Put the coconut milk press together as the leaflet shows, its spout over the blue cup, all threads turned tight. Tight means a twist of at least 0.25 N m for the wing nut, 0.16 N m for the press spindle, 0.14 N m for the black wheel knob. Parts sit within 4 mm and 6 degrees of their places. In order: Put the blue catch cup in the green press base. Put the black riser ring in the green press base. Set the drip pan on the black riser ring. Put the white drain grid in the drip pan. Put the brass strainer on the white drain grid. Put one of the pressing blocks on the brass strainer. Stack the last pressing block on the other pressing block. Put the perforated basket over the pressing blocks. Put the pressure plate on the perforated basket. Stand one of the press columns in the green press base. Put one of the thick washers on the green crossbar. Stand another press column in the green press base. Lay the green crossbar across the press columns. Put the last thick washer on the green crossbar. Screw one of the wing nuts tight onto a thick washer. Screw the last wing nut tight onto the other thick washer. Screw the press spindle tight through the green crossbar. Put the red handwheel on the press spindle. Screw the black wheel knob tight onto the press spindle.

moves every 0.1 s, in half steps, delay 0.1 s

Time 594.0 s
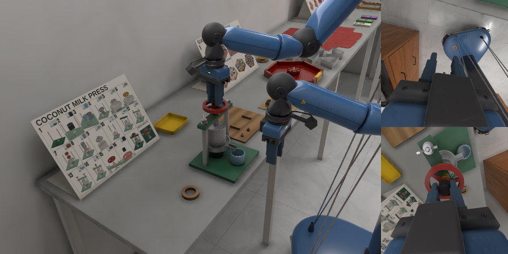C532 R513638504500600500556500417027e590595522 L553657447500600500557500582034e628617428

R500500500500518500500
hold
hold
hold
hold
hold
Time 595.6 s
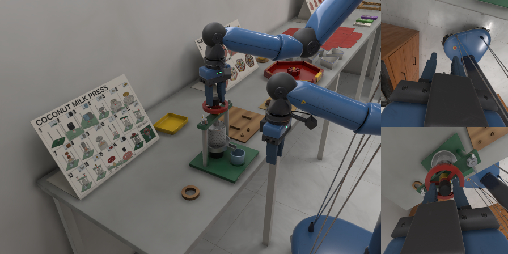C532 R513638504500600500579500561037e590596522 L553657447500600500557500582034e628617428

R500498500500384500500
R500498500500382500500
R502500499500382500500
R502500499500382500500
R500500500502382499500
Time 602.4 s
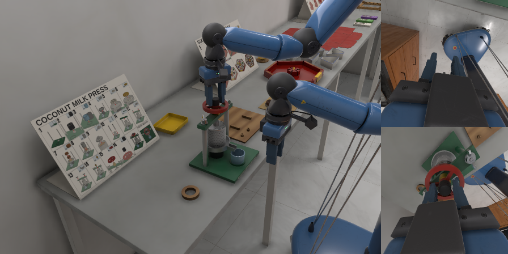C532 R513638504500600500586500550037e590596522 L553657447500600500557500582034e628617428

R500500500500390500500
R500500500500390500500
R500500500500390500500
R500500500500390500500
R500498500502392499500
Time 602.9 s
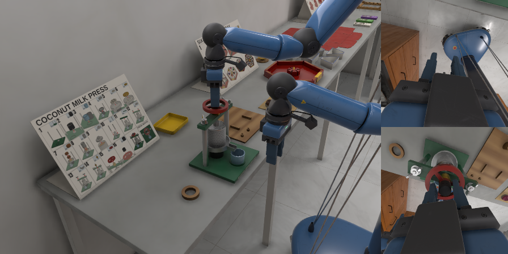C532 R513638504500600500499500600037e590596522 L553657447500600500557500582034e628617428

R500498500502392499500
R500500500500390500500
R501500502500390500500
R503500501500390500500
R502498499500396500478
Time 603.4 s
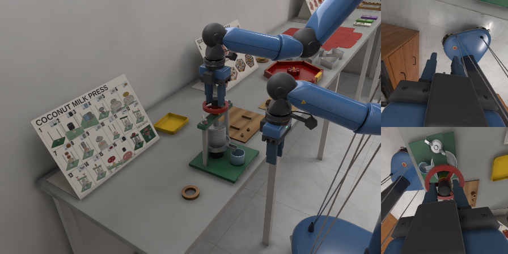C532 R513638504500600500413500550037e590596522 L553657447500600500557500582034e628617428

R500498500500426500500
R500500500500460500500
R500500500500484500500
hold
hold
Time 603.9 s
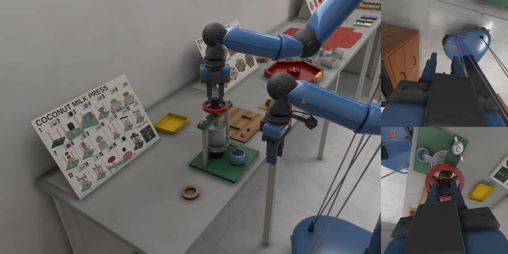C532 R513638504500600500400500504027e590596522 L553657447500600500557500582034e628617428

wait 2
R500500500500548500500
R500500500500596500500
R500500500500612500500
R500500500500614500500
R500500500500616500500
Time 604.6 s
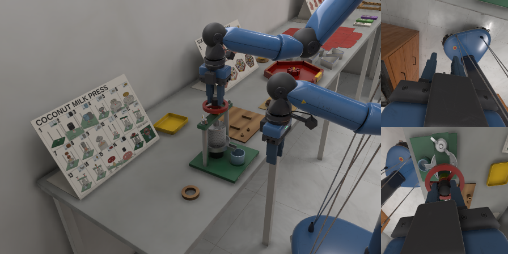C532 R513638504500600500418500557027e590596522 L553657447500600500557500582034e628617428

R500500500500614500500
R500500500500614500500
R500500500500614500500
R500500500500616500500
R500500500500616500500
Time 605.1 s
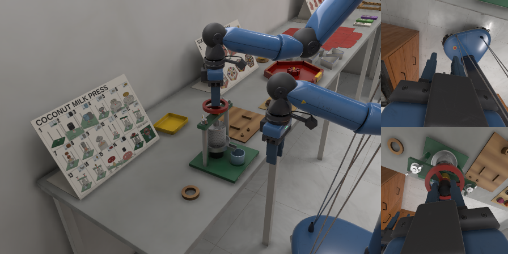C532 R513638504500600500513500599027e590596522 L553657447500600500557500582034e628617428

R500500500500614500500
R500500500500612500500
R500500500500598500500
R500500500500582500500
R500500500500576500500
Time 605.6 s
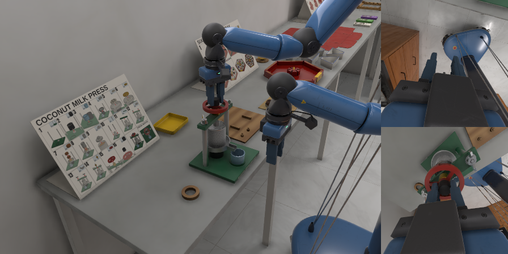C532 R513638504500600500592500539027e590595522 L553657447500600500557500582034e628617428

R500500500500576500500
R500500500500574500500
R500500500501576502500
R500500500501576502500
R500500500500572500500
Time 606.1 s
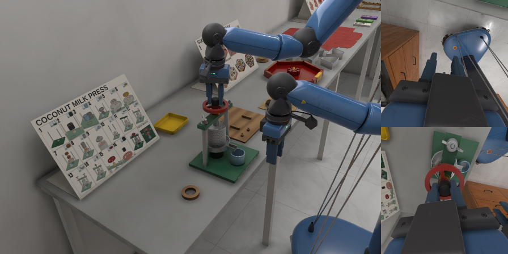C532 R513638504500600500596500472028e590596522 L553657447500600500557500582034e628617428

R500500500500546500500
hold
hold
R500500500500530500500
R500500500500560500500
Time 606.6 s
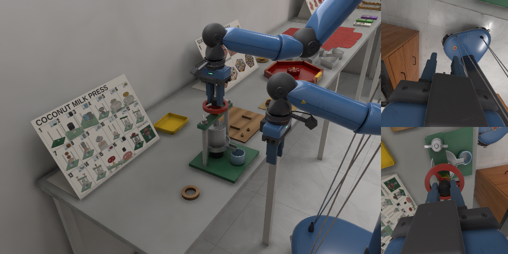C532 R513638504500600500581500441027e590596522 L553657447500600500557500582034e628617428

R500500500500570500500
R501500502500566500500
R501500502500544500500
hold
R500500500
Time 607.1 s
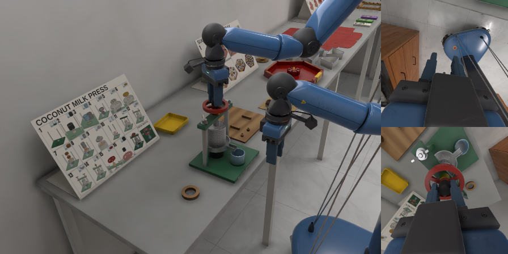C532 R513638504500600500542500409028e590595522 L553657447500600500557500582034e628617428

hold
R500500500500502500510
hold
hold
hold
hold
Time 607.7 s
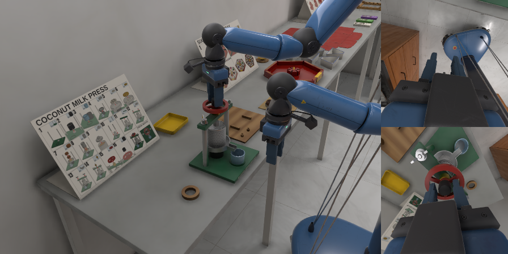C532 R513639504500600500541500409037e590595522 L553657447500600500557500582034e628617428

hold
R500492500
R502482499
R505470502500500504500
R512462507498500510500
R535470521497500517500
